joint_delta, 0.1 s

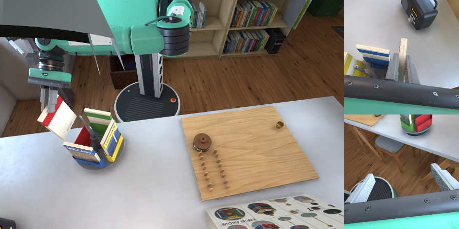R joints -17 52 44 129 -65 85 -38, 383 -367 257, 34 79 -51, 91 -41 -4, 110. L joints 104 11 -97 90 -125 81 86, 714 -36 304, 74 6 -67, 7 -100 -2, 12. Torso joints 558. Base. Camera 981 427 790, -58 -12 -80, -25 97 3

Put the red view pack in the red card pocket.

R499499500500500500499500 L492498486502491489513489 B500500500
